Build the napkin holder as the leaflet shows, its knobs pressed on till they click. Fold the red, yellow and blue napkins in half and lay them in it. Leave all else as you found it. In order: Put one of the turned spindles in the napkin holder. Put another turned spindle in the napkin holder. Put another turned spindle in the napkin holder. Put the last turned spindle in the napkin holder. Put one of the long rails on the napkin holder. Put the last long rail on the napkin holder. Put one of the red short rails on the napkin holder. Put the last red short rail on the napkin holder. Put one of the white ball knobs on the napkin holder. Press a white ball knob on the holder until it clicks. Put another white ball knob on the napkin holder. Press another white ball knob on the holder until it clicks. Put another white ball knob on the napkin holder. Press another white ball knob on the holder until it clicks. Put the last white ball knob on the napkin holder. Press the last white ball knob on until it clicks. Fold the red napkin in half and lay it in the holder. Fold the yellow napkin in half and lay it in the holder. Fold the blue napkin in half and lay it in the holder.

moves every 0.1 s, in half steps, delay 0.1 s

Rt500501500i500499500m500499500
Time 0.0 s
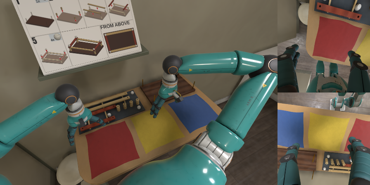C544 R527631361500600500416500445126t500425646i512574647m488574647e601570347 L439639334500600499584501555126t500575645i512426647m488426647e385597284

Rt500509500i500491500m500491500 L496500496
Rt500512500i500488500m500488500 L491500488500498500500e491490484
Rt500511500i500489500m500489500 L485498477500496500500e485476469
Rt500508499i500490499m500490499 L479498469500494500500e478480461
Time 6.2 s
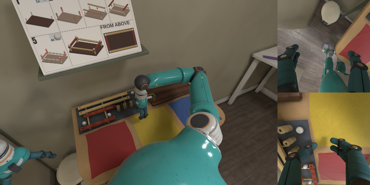C544 R496662380493600502540505408034t500474646i512525647m488525647e571613398 L402635295500600500560500580126t500575645i512426647m488426647e386586219

B529472500
B524477499
B517484499
B508492500
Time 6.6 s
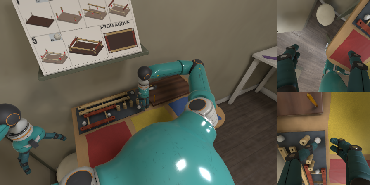C544 R500662396493600502540505408034t500474646i512525647m488525647e574613415 L405635312500600499560500580126t500575645i512426647m488426647e389586237

hold
hold
hold
hold
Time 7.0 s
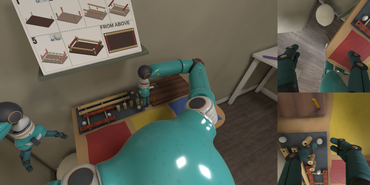C544 R500662397493600502540505408034t500474646i512525647m488525647e575613418 L405635312500600500560500580126t500575645i512426647m488426647e390586240

hold
hold
hold
R494500506
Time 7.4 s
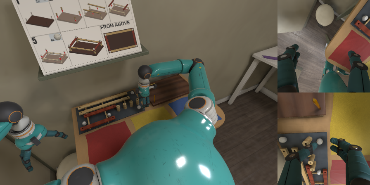C544 R500662397493600502540505408034t500474646i512525647m488525647e575613418 L405635312500600500560500580126t500575645i512426647m488426647e390586240

R491502514498500500500
R485504523496500500500
R481504529496500500500
R477504531496498498500
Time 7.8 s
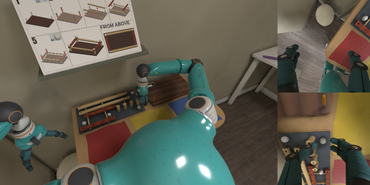C544 R497662401493600500540503408034t500474646i512525647m488525647e574613418 L405635313500600500560500580126t500575645i512426647m488426647e390586240

R478504533496498498500
R480506533496500500500
R483508531
R489508525
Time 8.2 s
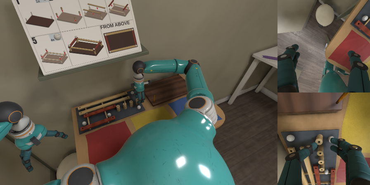C544 R492663409494600497540500409034t500474646i512525647m488525647e570616419 L405635313500600500560500580126t500575645i512426647m488426647e390586240

R493506518
R496504510
R498502504
hold
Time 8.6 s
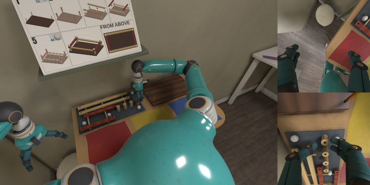C544 R491664411494600497540500409034t500474646i512525647m488525647e569616419 L405635313500600500560500580126t500575645i512426647m488426647e390586240

hold
R500506500
R500514500
R500522498
R500522498
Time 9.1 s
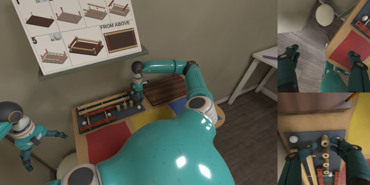C544 R491667411494600497540500409034t500474646i512525647m488525647e569617419 L405635313500600500560500580126t500575645i512426647m488426647e390586240

R502520498
R502518500
R500512500
hold
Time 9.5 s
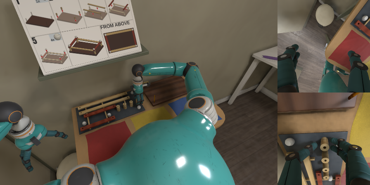C544 R491671411493600497540500409034t500474646i512525647m488525647e569619418 L405635313500600500560500580126t500575645i512426647m488426647e390586240

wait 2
Rt500505500i500495500m500495500
hold
Rt500505500i500495500m500495500
Rt500505500i500495500m500495500
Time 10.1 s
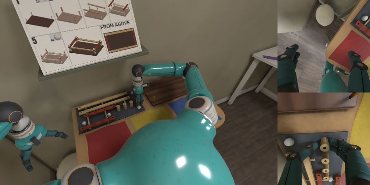C544 R491671411494600497540500408026t500478646i512521647m488521647e569619418 L405635313500600500560500580126t500575645i512426647m488426647e390586240

Rt500505500i500495500m500495500
Rt500505500i500495500m500495500
Rt500505500i500495500m500495500
Rt500505500i500495500m500495500
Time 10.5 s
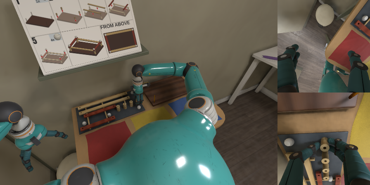C544 R491671411494600497540500408017t500483646i512517647m488517647e569619418 L405635313500600500560500580126t500575645i512426647m488426647e390586240

Rt500501500i500499500m500495500
Rm500494500
Rt500504498i500496498m500498499
Rt500508497i500493498m500497498
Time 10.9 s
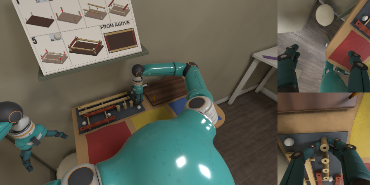C544 R491671411494600497540500408013t500484646i512515647m488512647e569619418 L405635313500600500560500580126t500575645i512426647m488426647e390586240

hold
hold
Ri500493498
Ri500493497
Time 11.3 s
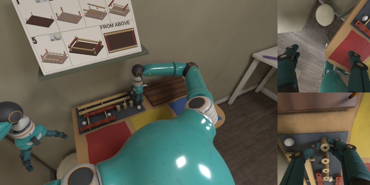C544 R491671411494600497540500408010t500486645i512515647m488512646e569619418 L405635313500600500560500580126t500575645i512426647m488426647e390586240

hold
Ri500492497
Rt500507498m500497499
R500494500
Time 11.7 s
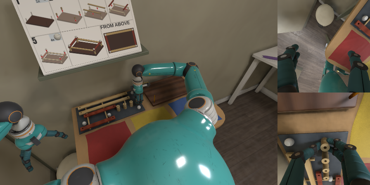C544 R491671411494600497540500408010t500486645i512515647m488512646e569619418 L405635313500600500560500580126t500575645i512426647m488426647e390586240

R500486500
R502474502
R504466502
R512468507500504500500
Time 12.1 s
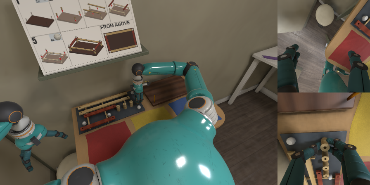C544 R492668411494600497540500408010t500486646i512515647m488512646e569618419 L405635313500600500560500580126t500575645i512426647m488426647e390586240

R525476515500510500500
R539482524500514500500
R549486530500518500500
R556490533500520500500
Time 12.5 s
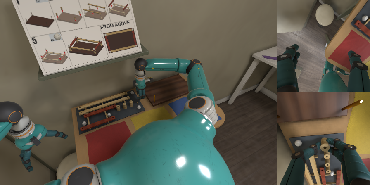C544 R498662415493600498533500406010t500486646i512515647m488512646e578613417 L405635313500600500560500580126t500575645i512426647m488426647e390586240

R556490533500520500500
R551488530498522498500
R543486524498524498500
R533484516500526498500
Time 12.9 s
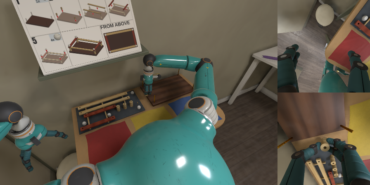C544 R509659422493600498517499401010t500486646i512515647m488512646e588609413 L405635313500600500560500580126t500575645i512426647m488426647e390586240

R522482507500530498500
R514480501498532498500
R512478497498532496500e508480496
R512478497498532496500
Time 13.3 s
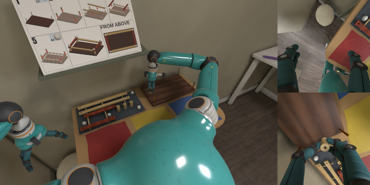C544 R514655423494600499495498400010t500486646i512515647m488512646e591606412 L405635313500600500560500580126t500575645i512426647m488426647e390586240

R510478498498532496500
R510480498498534498500
R510480498498534498500
R510482494498528496500
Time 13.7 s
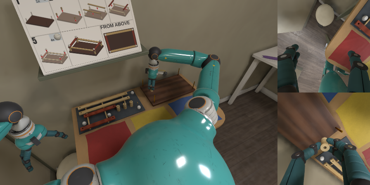C544 R516651423496600498473497404010t500486646i512515647m488512646e591604411 L405635313500600500560500580126t500575645i512426647m488426647e390586240

R509486486498522498500
R507492478500516498500
R504496468
R502498462
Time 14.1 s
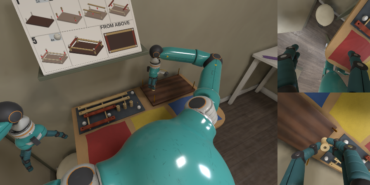C544 R518648420498600498456497410010t500486646i512515647m488512646e593602411 L405635313500600500560500580126t500575645i512426647m488426647e390586240

R504500460
R502500462
R503500470
R501500482498500502500
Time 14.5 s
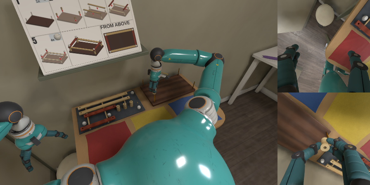C544 R519648411498600498456498410010t500486646i512515647m488512646e594601410 L405635313500600500560500580126t500575645i512426647m488426647e390586240

R500500492
R500500498
hold
hold
R502502500504500498500
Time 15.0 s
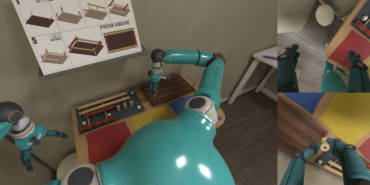C544 R519648409497600498456497410010t500486646i512515647m488512646e595601409 L405635313500600500560500580126t500575645i512426647m488426647e390586240

R502506500506500498500
R500508498504500498500
R500508500
R500508500502500500500
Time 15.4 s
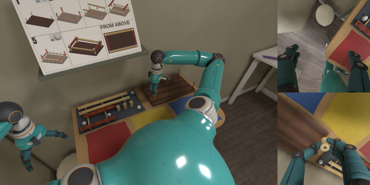C544 R519649409499600500456500410010t500486646i512515647m488512646e594601410 L405635313500600500560500580126t500575645i512426647m488426647e390586240

R502510500t500507497m500498500
R502510500
R500510500
R500508500
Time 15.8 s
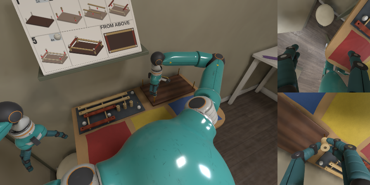C544 R520651409499600501456500410010t500487645i512515647m488512647e595602410 L405635313500600500560500580126t500575645i512426647m488426647e390586240

R500508500
hold
hold
hold
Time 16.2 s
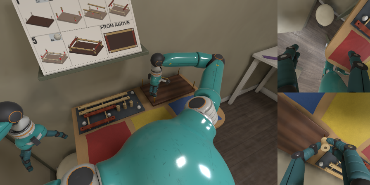C544 R520653409499600501456500410010t500487645i512515647m488512647e595602410 L405635313500600500560500580126t500575645i512426647m488426647e390586240

R500504500
R500510500
R500516500
R500522500
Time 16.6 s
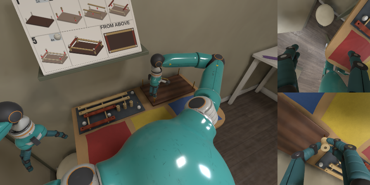C544 R520655409499600501456500410010t500487645i512515647m488512647e595603410 L405635313500600500560500580126t500575645i512426647m488426647e390586240

R500526500
R500528500
R500530500
R500530500
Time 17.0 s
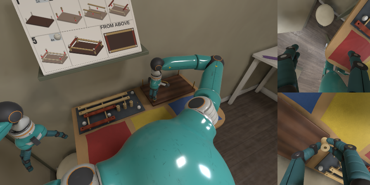C544 R520660409499600501456500410010t500487645i512515647m488512647e595604410 L405635313500600500560500580126t500575645i512426647m488426647e390586240

R500528500
R500524500
R500518500
R500512500
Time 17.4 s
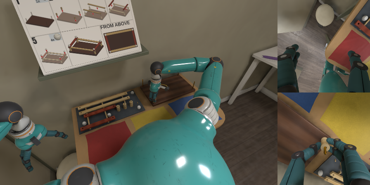C544 R520666409499600501456500410010t500487645i512515647m488512647e595607410 L405635313500600500560500580126t500575645i512426647m488426647e390586240

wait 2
R500500500
hold
Rt500504498i500494498m500498499
Rt500501500i500498500m500499500
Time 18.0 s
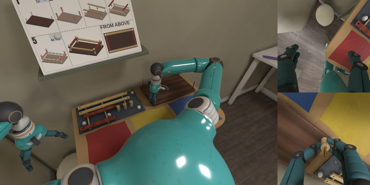C544 R520667409499600501456500410010t500487645i512515647m488512647e595607410 L405635313500600500560500580126t500575645i512426647m488426647e390586240

Rt500499500i500501500m500501500
Rt500498500i500502500m500503500
Rt500497500i500503500m500504500
Rt500496500i500504500m500505500
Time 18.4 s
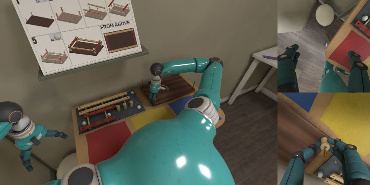C544 R520667409499600501456500410014t500484646i512517647m488514647e595607410 L405635313500600500560500580126t500575645i512426647m488426647e390586240

Rt500490500i500510500m500511500
Ri500507500
hold
hold
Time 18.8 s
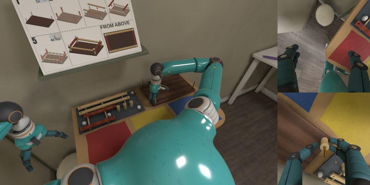C544 R520667409499600501456500410032t500475646i512525647m488524647e595607410 L405635313500600500560500580126t500575645i512426647m488426647e390586240

Ri500500499
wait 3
R500490500
R498482500
R488480505
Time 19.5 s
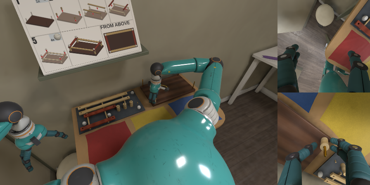C544 R520666409499600501456500410033t500474646i512525646m488525647e595607410 L405635313500600500560500580126t500575645i512426647m488426647e390586240

R477486511
R465490520e463504518
R455492522500498500500e451510522
R455492518500490500500e453514520
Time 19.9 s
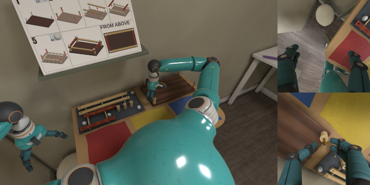C544 R515663411499600501456500410033t500474646i512525646m488525647e590608412 L405635313500600500560500580126t500575645i512426647m488426647e390585240

R460496510500480500500e459514516
R468496504502474500500
R474504495500470500500
R474502495500468500500
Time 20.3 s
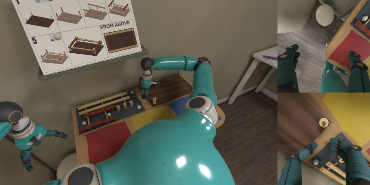C544 R506662414499600501468500405033t500474646i512525646m488525647e581610416 L405635313500600500560500580126t500575645i512426647m488426647e390586240

R474502495500466500500
R474502495500466500500
R474502495500468500500
R474502493500468500500
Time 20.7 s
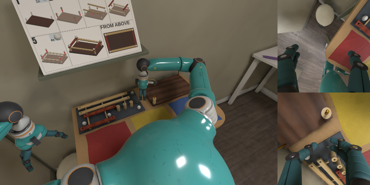C544 R501662413499600500492500400033t500474646i512525646m488525647e576612418 L405635313500600500560500580126t500575645i512426647m488426647e390586240

R474500493500468500500
R474500495500468500500
R474502495500468500500
R474502495500468500500
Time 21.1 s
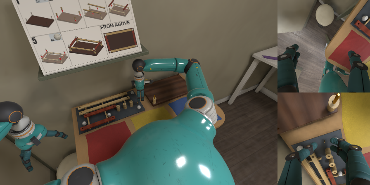C544 R494662411499600500519500402033t500474646i512525646m488525647e568614419 L405635313500600500560500580126t500575645i512426647m488426647e390586240

R474502493500470500500
R474504491500476500500
R471504489500484500500
R467506488500492502500
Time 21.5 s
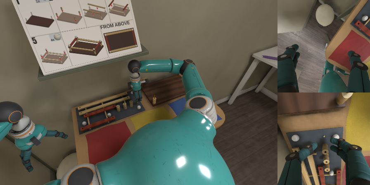C544 R488663409499600500539500408033t500474646i512525646m488525647e561616419 L405635313500600500560500580126t500575645i512426647m488426647e390586240

R465506488
R469506487500500500500
R478504491
R488504495
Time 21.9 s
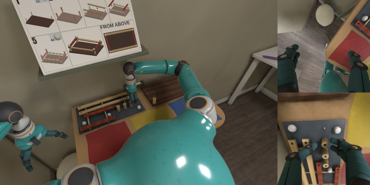C544 R482664407498600500541500409033t500474646i512525646m488525647e556617420 L405635313500600500560500580126t500575645i512426647m488426647e390586240

hold
hold
hold
R500508500
R502516500
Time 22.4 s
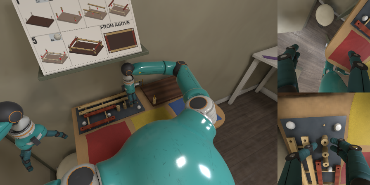C544 R481664406498600500541500409033t500474646i512525646m488525647e554618419 L405635313500600500560500580126t500575645i512426647m488426647e390586240

R502522500
R502522500
R500520500
R500518500
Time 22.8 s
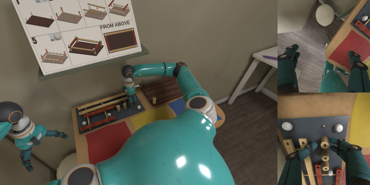C544 R481669406499600500541500409033t500474646i512525646m488525647e555620419 L405635313500600500560500580126t500575645i512426647m488426647e390586240

R500512500
hold
hold
Rt500505500i500496500m500495500
Rt500506500i500495500m500494500
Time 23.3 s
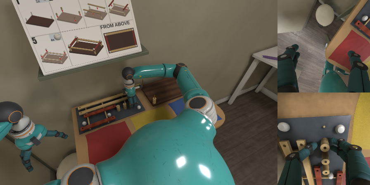C544 R481671406498600500541500409033t500474646i512525646m488525647e555621419 L405635313500600500560500580126t500575645i512426647m488426647e390586240

hold
Rt500506500i500495500m500494500
Rt500506500i500495500m500494500
Rt500506500m500494500
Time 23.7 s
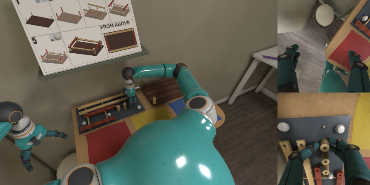C544 R481671406498600500541500409022t500480646i512520646m488519647e555621419 L405635313500600500560500580126t500575645i512426647m488426647e390586240

Rt500506500i500495500m500494500
Rt500506500i500495500m500494500
Rt500502499i500499500m500498499
Rt500505497i500497498m500497498
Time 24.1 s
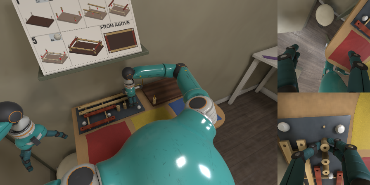C544 R481671406498600500541500409011t500486647i512516647m488513648e555621419 L405635313500600500560500580126t500575645i512426647m488426647e390586240

Rt500508496i500494497m500495497
Rt500509496i500493497m500494497
hold
Ri500492498
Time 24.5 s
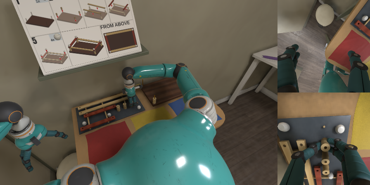C544 R481671406499600500541500409010t500487645i512516646m488512646e555621419 L405635313500600500560500580126t500575645i512426647m488426647e390586240

Rm500496499
hold
hold
R500490500
